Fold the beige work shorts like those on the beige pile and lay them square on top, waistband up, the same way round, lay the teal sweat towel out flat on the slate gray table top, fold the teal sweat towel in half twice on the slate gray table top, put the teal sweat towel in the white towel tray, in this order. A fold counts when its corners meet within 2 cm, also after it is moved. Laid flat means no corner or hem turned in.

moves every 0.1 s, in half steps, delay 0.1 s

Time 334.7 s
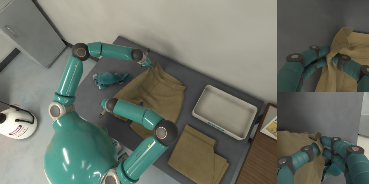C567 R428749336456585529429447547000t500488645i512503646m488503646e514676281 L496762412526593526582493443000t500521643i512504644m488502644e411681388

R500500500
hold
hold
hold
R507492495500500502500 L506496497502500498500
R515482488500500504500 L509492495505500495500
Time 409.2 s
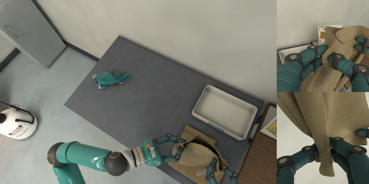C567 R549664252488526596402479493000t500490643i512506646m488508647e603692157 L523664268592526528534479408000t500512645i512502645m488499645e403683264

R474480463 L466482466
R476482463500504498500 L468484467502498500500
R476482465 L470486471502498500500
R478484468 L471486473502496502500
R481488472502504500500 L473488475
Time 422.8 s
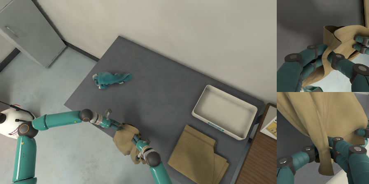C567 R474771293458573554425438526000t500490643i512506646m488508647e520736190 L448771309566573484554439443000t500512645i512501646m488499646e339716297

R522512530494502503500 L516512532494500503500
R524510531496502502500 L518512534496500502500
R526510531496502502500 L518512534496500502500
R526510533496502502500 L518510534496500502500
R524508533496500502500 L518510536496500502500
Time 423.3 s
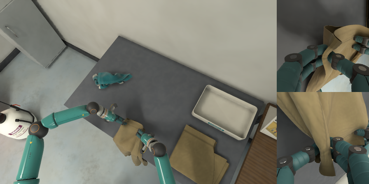C567 R479775301455574550428437529000t500490643i512506646m488508647e514737198 L454775317563574480556437446000t500512645i512501646m488499646e349722297

R526508533496500502500 L518510536496500502500
R526506533496502502500 L518508536496498502500
R524506531496502500500 L518506534496498502500
R524504529496502500500 L516506530496500502500
R521504526496502502500 L513506529496500502500
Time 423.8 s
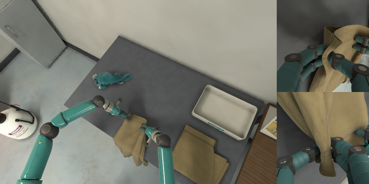C567 R485777310453575546429437531000t500490643i512506646m488508647e506737208 L460777326562575477558437448000t500512645i512501646m488499646e362726296

R519504524496502502500 L513506527496500502500
R516504518 L510504521496500502500
R514502515496502500500 L506502515496500502500
L501500510
hold
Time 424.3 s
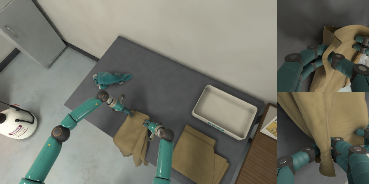C567 R488779315452576544430436534000t500490643i512506646m488508647e496733218 L463779332560576474559436451000t500512645i512501646m488499646e377728292

hold
hold
hold
hold
hold
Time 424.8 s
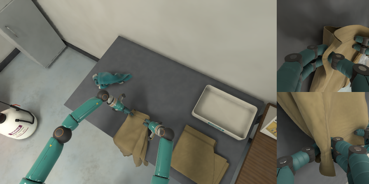C567 R488779316452576543430437534000t500490643i512506646m488508647e495732219 L463779332560576473559436451000t500512645i512501646m488499646e379728292

hold
hold
hold
B505500500
B514500500
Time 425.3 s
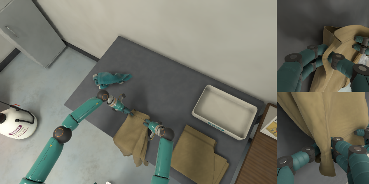C567 R489779316452576544430437534000t500490643i512506646m488508647e495732219 L463779332560576474559436451000t500512645i512501646m488499646e379728292

B526500500
R509504505 B537500500
B547500500
B555500500
L498502504 B560500500
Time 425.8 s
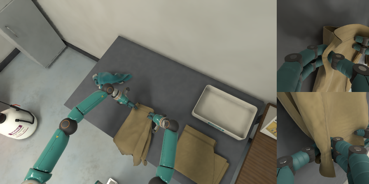C567 R497779329452576544430437534000t500490643i512506646m488508647e503732232 L472779345560576474559436451000t500512645i512501646m488499646e387728305

B563500500
B564500500
B564500500
B561500500
B555500500
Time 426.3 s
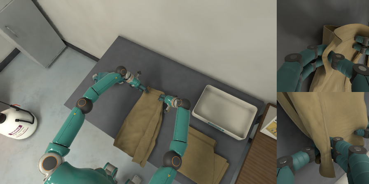C567 R518779361452576544430437534000t500490643i512506646m488508647e525732267 L493779377560576474559436451000t500512645i512501646m488499646e409728340

B547500500
B539500500
B529500500
B517500500
hold
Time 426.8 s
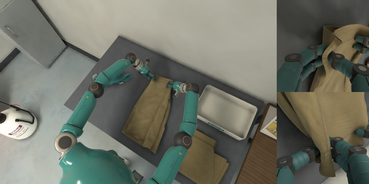C567 R530779380452576543430437534000t500490643i512506646m488508647e536732283 L505779396560576473559436451000t500512645i512501646m488499646e420728356

hold
hold
hold
hold
hold
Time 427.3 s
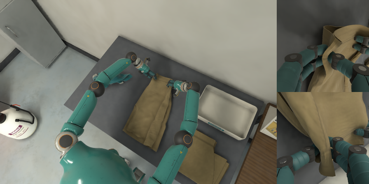C567 R530779380452576544430437534000t500490643i512506646m488508647e536732283 L505779396560576474559436451000t500512645i512501646m488499646e420728356

hold
R500500498498500496500t500524486i500478488m500477487 L498500500502500504500t500471483i500520487m500520488
R502502500495502495500t500512493i500490494m500489493 L498502502505498505500t500483490i500507494m500507494
R504502500495502493500t500491501i500512500m500510499 L496502502505498507500t500506498i500482500m500484500
R506502497495502493500t500477502i500524501m500524500 L494502503505498507500t500521501i500468501m500470501
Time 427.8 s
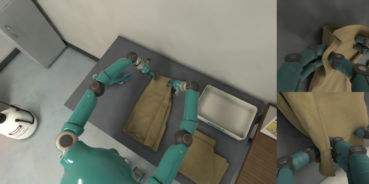C567 R530779380454578542429439535000t500490643i512506646m488509647e535731284 L505779396558578476561439450000t500511644i512500645m488498645e419727356

R505502495495502493500t500474503i500528501m500525500 L494502503505500507500t500525501i500468501m500469501
R504502498495502493500m500519500 L496502502505500507500t500520502i500476501
R504504498495502493500t500492501i500510500m500508500 L496502502505498509500t500508500i500490500m500490500
R502504498495500493500t500499500i500502500 L496502502505498507500m500498500
R504504498495500493500 L496502502505498507500t500499500
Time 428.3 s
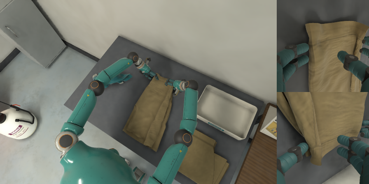C567 R531780379460583540426446539051t500465646i512533647m488533647e535730284 L503780397552583480566446448051t500535645i512467646m488467646e420725356

R504504498495502493500 L494504503505498507500
R504504496495502493500 L494504503505498507500
R506504497495502493500 L494506503505500507500
R506504497495502493500 L494504503505500507500
R505506495495500493500 L495504505505498507500
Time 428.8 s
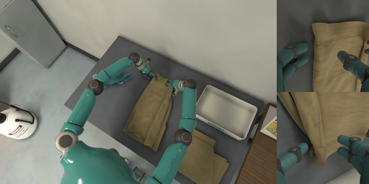C567 R533781378467587536422454543050t500465646i512533647m488533647e534729285 L502781398546587485570454446050t500534645i512467646m488467646e419723356

R505504495495500493500 L495504505505498507500
R506504497495502493500 L494504503505498509500
R506504497495502493500 L494504503505498509500
R505504495495502493500 L494504503505500507500
R505504495495500493500 L493504505505500505500
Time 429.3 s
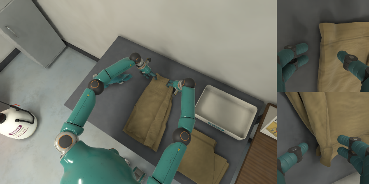C567 R534782377474591532420461545050t500465646i512533647m488533647e533728285 L500782399540591490574461446050t500534645i512467646m488467646e420722356

R507504495495500493500 L493504505503498506500
R507504495495502495500 L493504505503498506500
R507506495495502495500 L493504505505500507500
R509506493497500492500 L491504507505500507500
R511504493497500492500 L489506507505498505500
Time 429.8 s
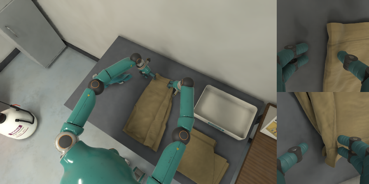C567 R536784376480594529418468548050t500465646i512533647m488533647e532727286 L498784401534594493577468445050t500534645i512467646m488467646e421721356

R511504493495502495500 L489506505505498505500
R509502493495502495500 L489504507503500506500
R511502493495500495500 L489502507503500506500
R513502492497500494500 L489502507503498506500
R511500493 L487500508502498504500
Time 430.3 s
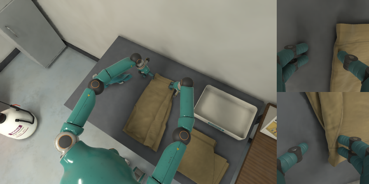C567 R540785374486596525417475549050t500465646i512533647m488534647e533727286 L494785403529596497579475444050t500534645i512467646m488467646e421720356

R513500492 L487500508
R515498492 L485498510
R515498490498500500500 L485498510
R513498490 L487498508
R509496493 L491496505
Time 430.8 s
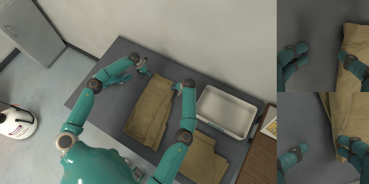C567 R543785372487596524416476550050t500465646i512533647m488534647e535727284 L491785405528596498580476445050t500534645i512467646m488467646e419720357

R505486493 L492484503
R501472492 L492470499
R497454490 L491454493
R495442489 L491442491
R495434489e520464482 L491436491
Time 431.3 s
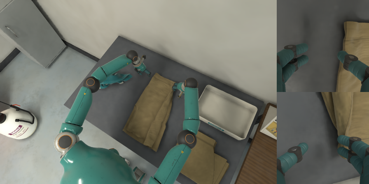C567 R544777369487596524417476550050t500465646i512533647m488534647e541723281 L488777405528596499580476445050t500534645i512467646m488467646e413714358

R496436486e518462486 L491436491
R497446488 L493446491
R497460492 L495458493
R498478498 L498478496
hold
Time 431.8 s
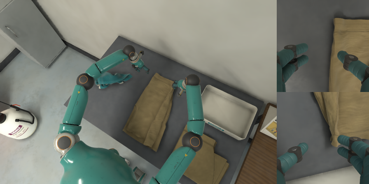C567 R543762366487596524416476550050t500465646i512533647m488534647e544716278 L486762403528596499580476445050t500534645i512467646m488467646e410707359

R500500500
L500500500
Rt500496500i500504500m500504500 Lt500504500i500496500m500496500
R497496494500490498500t500488500i500513500m500512500 L497496494500490502500t500513500i500487500m500487500
R497492490498480496500t500480500i500521500m500520500 L495492491500478504500t500521500i500479500m500479500
R496488486495474495500t500474500i500526500m500525500 L494486487498474504500t500525500i500474500m500474500
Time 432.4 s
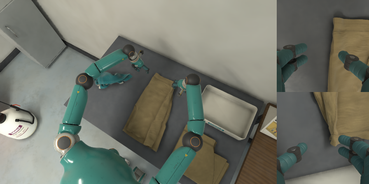C567 R543762365487596523414477545063t500459646i512540647m488540647e544716278 L486762402527596500583477449064t500541646i512460647m488460647e408705359

R494486483495474495500t500472499i500523500m500526499 L492484483498474504500t500528500i500475500m500477501
R492484481495474495500t500478499i500518500m500522499 L490486481498474504500t500523499i500482500m500482500
R493482479495474495500t500486499i500513499m500515499 L490482481498474504500t500514500i500487500m500487500e483470496
R491480477495476495500i500509500 L490480479498474504500i500492499m500491499
R491480475495476495500i500505499 L489478477499474506500t500501500
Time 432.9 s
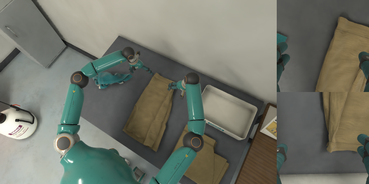C567 R541758361487598517405483526126t500427645i512569647m488572647e544713278 L483758398523597504593479469126t500574645i512430647m488431647e404700358

R491480473496474496500i500502500 L487480475499474506500
R491476473496474496500 L489478473500474504500i500499500
R491476471495476495500 L487476471498474504500
R489476471495476495500 L487474471498476504500
R488474469495474495500 L487474471498476504500
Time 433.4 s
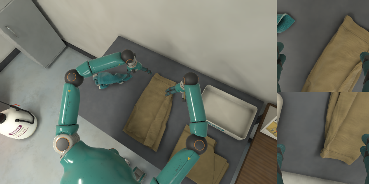C567 R538751352489599509401489501126t500424645i512574647m488574646e548710274 L479751390517598509599484496126t500575646i512425646m488426646e399692357

R488474469495474495500 L485476472499474506500
R490474469496476496500 L484474470499474506500
R488474469496476496500e509480487 L486474469498474504500
R488474467495474495500 L486474469498474504500
R488474467495474495500 L485474472498474504500
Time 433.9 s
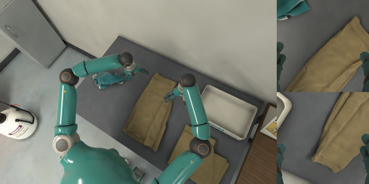C567 R535744344493600503403494477126t500424645i512574647m488574646e550705270 L475744382510599512597488520126t500575646i512426646m488426646e397686355

R488474469495476495500e506478485 L485474472498474504500
R488474469495476495500e506468481 L487474471499474506500
R488474469496474496500e506464479 L487474471499476506500
R491476471496474496500e504464483 L487476471498476504500
R491478473495476495500e500464484 L487478473498474504500e497488494
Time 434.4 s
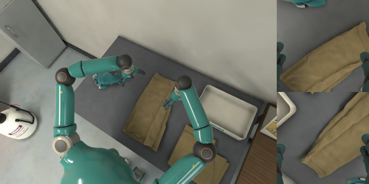C567 R533738335497600499410497457126t500424645i512574647m488574646e552699266 L471738375503599512591492541126t500575646i512426646m488426646e396681353

R489478473495476495500e500466484 L487478477498474504500e501482490
R491480475496474496500e500476486 L489480477498474504500
R491478477496474496500e498474486 L491478477498474504500
R491482477495476495500e497474488 L490484479499474506500
R492482481495476495500e496474486 L492484481499474506500
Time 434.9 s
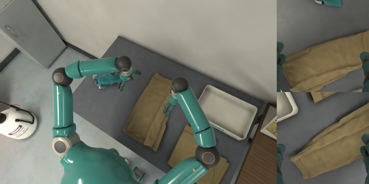C567 R530732328503600495423499436126t500424645i512574647m488574646e552691262 L468732368497599511578496563126t500575646i512426646m488426646e395677350

R494486483495474495500e495476491 L492486483498474504500
R494486485495474495500e495476489 L494486487500476504500
R494490487495476495500e495482493 L493490489501476506500
R495490491498478496500e495482493 L495490491498476504500
R497496494498486498500e496488496 L498494496498484502500
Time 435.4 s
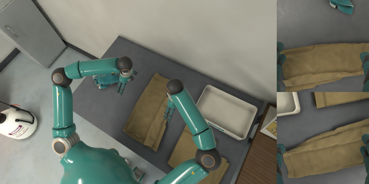C567 R528728323510599493440500420126t500424645i512574647m488574646e550684259 L465728364490599509560499580126t500575646i512426646m488426646e397673348

L500498500
hold
hold
R496504498 L499506494498500496500t500496500i500505500m500505500
R492508497502500502500 L499510488495500493500t500488500i500512500m500512500
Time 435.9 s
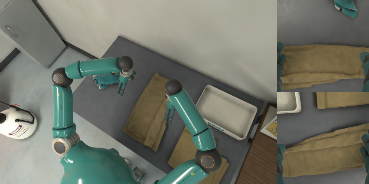C567 R528727322511599493445500416126t500424645i512574647m488574646e550683259 L465727363488599508555500584126t500575646i512426646m488426646e397673348

R487512495502500504500 L498512484495500493500t500488500i500512500m500512500
R485514494502500504500 L498514482495500493500t500490500i500511500m500511500
R485514494502500504500 L498516480495500493500t500493500i500511500m500511500
R481516494503500506500 L497518478495500493500t500494500i500511500m500512500
R479518494 L497520476495500493500t500494500i500511500m500511500
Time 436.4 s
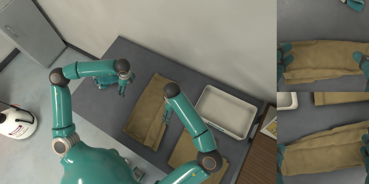C567 R524731321508600495445500416126t500424645i512574647m488574646e552684257 L465731358496600503555500584099t500560646i512443647m488444647e392675349

R479518492502500504500 L499520474495500493500t500494500i500511500m500511500
R477518493502500504500 L499520472495500491500t500493500i500511500m500512500
R479520492502500504500 L497522470495500491500t500492500i500512500m500512500
R477522493502500504500 L497524470493500493500t500491500i500512500m500512500
R475522491502500504500 L499524470493500493500t500491500i500512500m500512500
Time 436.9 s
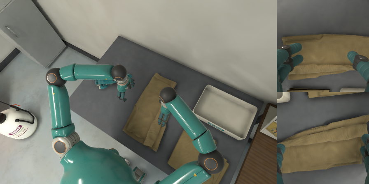C567 R518736319505600497446500416126t500424645i512574647m488574646e553687257 L464737350503600498555499584073t500550646i512460647m488461647e387677350

R475522491503500506500 L499524470495500493500t500491500i500512500m500512500
R475522491503500506500 L496526468495500493500t500492500i500512500m500512500
R473524491502500504500e502500498 L498526468495500493500t500489500i500513500m500513500
R473524493502498504500e500500500 L498526468495500493500t500488500i500513500m500512500
R475524493502500504500 L498528468495500493500t500488500i500506500m500506500
